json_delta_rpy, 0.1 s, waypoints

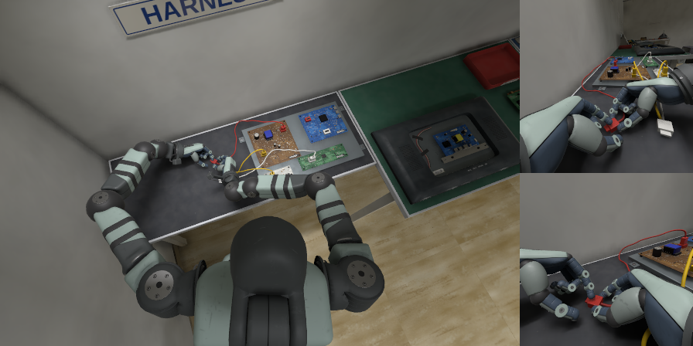R 523 160 2, 38 69 -61, 86 -51 -3, 6, tips 13 25 104, 14 52 106, 5 36 60, -8 34 53. L 521 190 15, -41 -53 -74, -79 62 -1, 12, tips 13 -22 104, 13 -56 106, 5 -37 62, -8 -34 55. Base. Camera 107 10 985, 35 -2 -94, -3 -100 1

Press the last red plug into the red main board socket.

{"right": {"position": {"x": -0.3, "y": 0.7, "z": -0.9}, "rotation": {"roll": 0.1, "pitch": 0.1, "yaw": -0.2}, "grip": 0.00, "thumb": {"thumb_x": 0.7, "thumb_y": 12.5, "thumb_z": -3.3}, "index": {"index_x": 1.5, "index_y": -13.2, "index_z": -4.1}, "middle": {"middle_x": 0.0, "middle_y": 0.0, "middle_z": -2.4}, "ring": {"ring_x": 0.0, "ring_y": -0.1, "ring_z": -0.6}}, "left": {"position": {"x": -0.2, "y": -0.6, "z": -0.8}, "rotation": {"roll": 0.1, "pitch": 0.0, "yaw": 0.0}, "thumb": {"thumb_x": 0.0, "thumb_y": 0.2, "thumb_z": 0.0}, "index": {"index_x": -0.4, "index_y": -0.6, "index_z": -0.9}, "middle": {"middle_x": 0.0, "middle_y": -0.1, "middle_z": 0.4}, "ring": {"ring_x": 0.0, "ring_y": 0.0, "ring_z": -0.7}}, "base": {"forward": 0.1, "left": -0.5, "turn_left": 0.0}}
